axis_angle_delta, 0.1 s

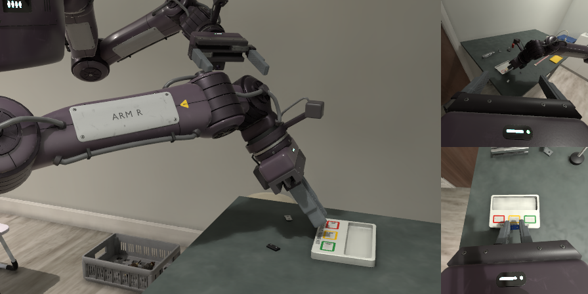R 600 14 45, 57 1 -82, 3 -100 0, 19. L 426 219 246, 57 -74 -36, -78 -63 5, 110. Camera 625 -707 345, -23 94 -26, 97 24 0

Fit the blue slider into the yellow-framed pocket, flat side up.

right position: 1.4 0.1 -0.4; rotation: 0.01 -0.05 -1.00 4.2; gripper: 1.4
left position: 0.0 0.0 0.0; rotation: 0.54 -0.81 -0.23 0.1
